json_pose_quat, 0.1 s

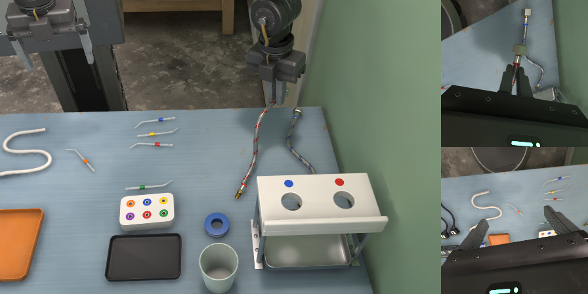R 312 57 228, 0 0 -100, 0 100 0, 110. L 400 500 129, 10 9 -99, 69 71 13, 9. Camera 1006 260 741, -62 12 -77, 18 98 0
{"right": {"position": [0.312, 0.057, 0.228], "rotation": [0.000, -0.001, -1.000, 0.000], "gripper": 0.110}, "left": {"position": [0.400, 0.500, 0.129], "rotation": [0.030, 0.377, 0.924, 0.061], "gripper": 0.009}}

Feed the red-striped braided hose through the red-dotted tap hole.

{"right": {"position": [0.312, 0.057, 0.229]}, "left": {"position": [0.413, 0.502, 0.158], "rotation": [0.063, 0.441, 0.892, 0.082], "gripper": 0.000}}
